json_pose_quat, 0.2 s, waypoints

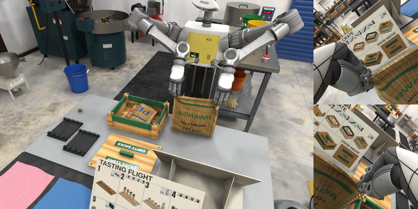R 673 -38 295, 6 0 -100, 100 1 6, 0, tips 18 45 134, 25 50 134, 7 55 137, -12 51 132. L 669 180 296, 7 0 -100, -100 -1 -7, 0, tips 17 -43 134, 26 -56 136, 6 -52 136, -12 -52 132. Base. Camera 1598 151 918, -76 -25 -60, -33 94 2
{"right": {"position": [0.673, -0.038, 0.295], "rotation": [0.022, 0.702, 0.712, 0.023], "gripper": 0.000, "thumb": [0.018, 0.045, 0.134], "index": [0.025, 0.050, 0.134], "middle": [0.007, 0.055, 0.137], "ring": [-0.012, 0.051, 0.132]}, "left": {"position": [0.669, 0.180, 0.296], "rotation": [0.024, -0.711, 0.702, -0.024], "gripper": 0.000, "thumb": [0.017, -0.043, 0.134], "index": [0.026, -0.056, 0.136], "middle": [0.006, -0.052, 0.136], "ring": [-0.012, -0.052, 0.132]}, "base": [0.000, 0.000, 0.000]}

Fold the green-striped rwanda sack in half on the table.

{"right": {"position": [0.694, -0.037, 0.277], "rotation": [0.029, 0.702, 0.711, 0.031], "thumb": [0.024, 0.090, 0.106], "index": [0.017, 0.026, 0.120], "middle": [0.005, 0.038, 0.127], "ring": [-0.012, 0.052, 0.132]}, "left": {"position": [0.690, 0.182, 0.278], "rotation": [0.030, -0.711, 0.702, -0.032], "thumb": [0.024, -0.089, 0.106], "index": [0.018, -0.028, 0.121], "middle": [0.005, -0.037, 0.127]}}
